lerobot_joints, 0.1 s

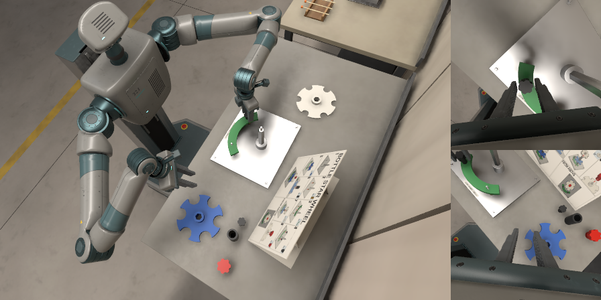R joints 72 57 -44 140 -87 100 39, 460 -233 201, 29 25 -92, 64 -77 0, 36. L joints 85 40 -82 125 -90 96 141, 483 161 84, 0 0 -100, 83 -55 -1, 43. Torso joints 639. Base. Camera 834 -398 1204, -29 30 -91, 87 49 -12
{"right_j1.pos": 72.1, "right_j2.pos": 57.0, "right_j3.pos": -43.9, "right_j4.pos": 140.3, "right_j5.pos": -87.3, "right_j6.pos": 99.9, "right_j7.pos": 38.6, "right_grip.pos": 28, "left_j1.pos": 84.7, "left_j2.pos": 40.2, "left_j3.pos": -81.7, "left_j4.pos": 125.2, "left_j5.pos": -90.4, "left_j6.pos": 96.5, "left_j7.pos": 141.2, "left_grip.pos": 33, "t1.pos": 639.5, "forward.pos": 0.0, "left.pos": 0.0, "turn_left.pos": 0.0}

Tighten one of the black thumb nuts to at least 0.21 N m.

{"right_j1.pos": 72.1, "right_j2.pos": 57.0, "right_j3.pos": -44.0, "right_j4.pos": 140.2, "right_j5.pos": -87.3, "right_j6.pos": 99.9, "right_j7.pos": 38.6, "right_grip.pos": 28, "left_j1.pos": 84.6, "left_j2.pos": 40.3, "left_j3.pos": -81.4, "left_j4.pos": 125.2, "left_j5.pos": -90.3, "left_j6.pos": 96.6, "left_j7.pos": 154.2, "left_grip.pos": 15, "t1.pos": 639.5, "forward.pos": 0.0, "left.pos": 0.0, "turn_left.pos": 0.0}
